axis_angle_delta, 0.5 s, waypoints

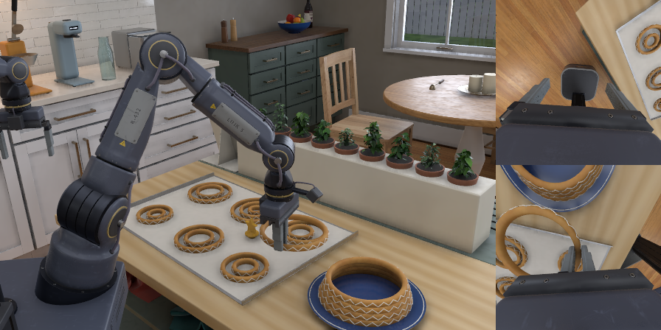R 139 -590 118, 0 0 -100, -84 54 0, 12. L 443 49 275, 0 0 -100, 0 -100 0, 110. Base. Camera -877 -462 728, 93 -5 -37, -8 -100 -4

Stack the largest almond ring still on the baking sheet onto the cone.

right position: -9.1 -8.2 -0.3; rotation: -0.02 0.00 -1.00 15.8; gripper: 0.0
left position: 0.0 0.0 0.0
base: 0.0 0.0 0.0
